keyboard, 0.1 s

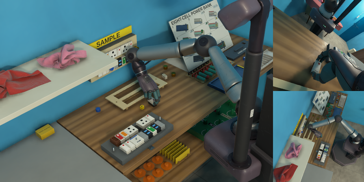R 17 1111 1507, 0 100 0, 59 0 -81, 40, tips 15 20 124, 23 76 125, 6 76 125, -10 40 60, -21 40 54. Base. Camera 1148, -3 57 82, 100 5 0

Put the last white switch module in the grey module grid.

> a2 r16 s7 e5 x15 ring 0 1 -2 little 0 1 -1
